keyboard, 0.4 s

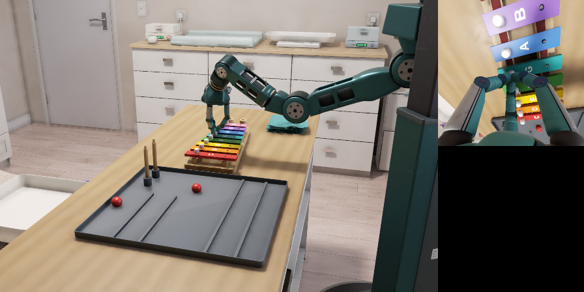R -15 505 1515, -3 100 1, 50 2 -87, 0, tips 0 -7 152, 7 4 150, -7 4 153. Base. Camera 1366, 0 35 93, 100 0 0

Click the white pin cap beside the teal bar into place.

> r12 thumb 0 2 1 middle 1 -1 0
